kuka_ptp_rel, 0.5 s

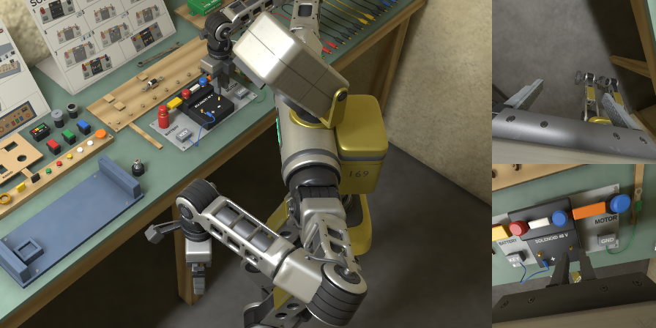R joints 56 110 -65 138 -85 77 74, 230 -376 947, -3 4 -100, -71 -71 -1, 19. L joints 1 115 23 126 -57 93 -138, 293 312 1115, 0 0 -100, 0 -100 0, 110. Torso joints 413. Base. Camera 277 1031 2279, -6 -64 -76, -100 5 4

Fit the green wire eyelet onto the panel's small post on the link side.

R: PTP_REL {A1 1.77, A2 14.80, A3 -8.27, A4 -11.10, A5 7.33, A6 -3.14, A7 -27.73}
L: PTP_REL {A1 -0.03, A2 0.08, A3 0.06, A4 0.00, A5 0.07, A6 -0.02, A7 0.03}
